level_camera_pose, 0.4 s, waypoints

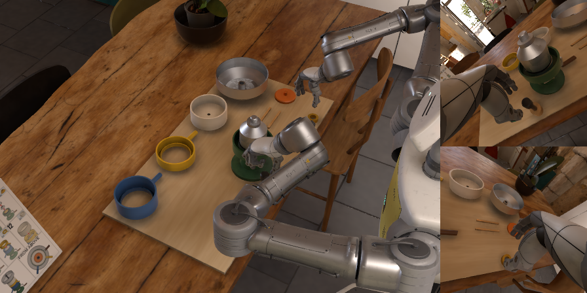R 282 1247 1413, 1 100 0, -49 1 87, 58, tips 13 14 134, 25 89 135, 7 88 135, -11 44 71. L 117 1237 1093, 0 100 -1, 87 -1 -49, 46, tips 14 -20 134, 25 -82 135, 7 -82 135, -11 -43 71. Base. Camera 1396, -1 72 69, 100 1 0
R571812603501600500451501587058t500500500i500500500m500500500r500500500 L529809523500600499587499451046t500500500i500500500m500500500r500500500 B500500500

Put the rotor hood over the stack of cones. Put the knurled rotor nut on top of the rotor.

R580834612500600500442500582055t500501500i500498500m500498500 L531814526500600500587500451046m500501500
